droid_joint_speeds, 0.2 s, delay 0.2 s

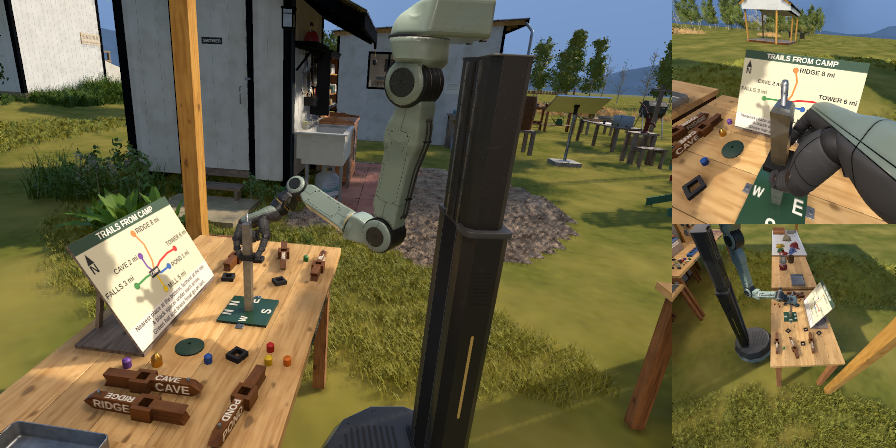R joints 42 1 106 43 -84 -17, 517 -145 210, 12 51 -85, 98 -18 3, 24, tips 19 26 148, 20 84 150, 8 53 76, -13 51 67. Torso joints 760. Base. Camera 326 1083 740, -6 -94 -33, -100 5 5

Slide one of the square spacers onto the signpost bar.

[0.00, 0.01, -0.65, 0.12, 0.46, -0.47, 0.92, 0.000, 0.000, 0.000, 0.000, 0.000, 0.000, 0.000, 0.000, 0.000, 0.000, 0.000, 0.000, 0.000, 0.000, 0.000, 0.00]
